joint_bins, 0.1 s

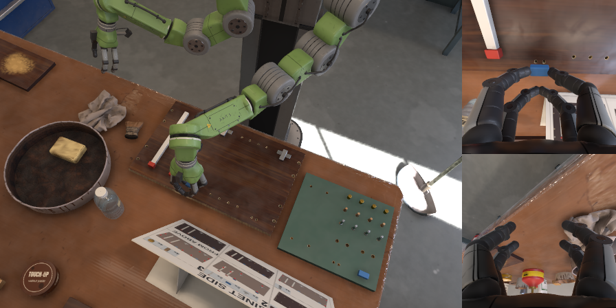R joints 78 -27 70 78 58 -130 -74, 216 -596 94, 24 -24 -94, 68 73 -1, 72, tips 18 -44 146, 18 44 146, -18 44 146, -18 -44 146. L joints -34 34 38 28 34 -113 -27, 590 -124 64, 13 -1 -99, 14 99 0, 24, tips 18 20 146, 18 -20 146, -18 -4 146, -18 6 146. Torso joints 653. Base. Camera 983 112 1064, -48 -12 -87, -30 95 3

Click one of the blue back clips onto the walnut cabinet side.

128 128 128 128 128 128 128 147 128 128 128 128 128 128 128 128 128 128 128 128 128 128 126 128 127 130 127 18 128 128 128 128 128 128 128 128 128 128 128 128 128 128 128 128
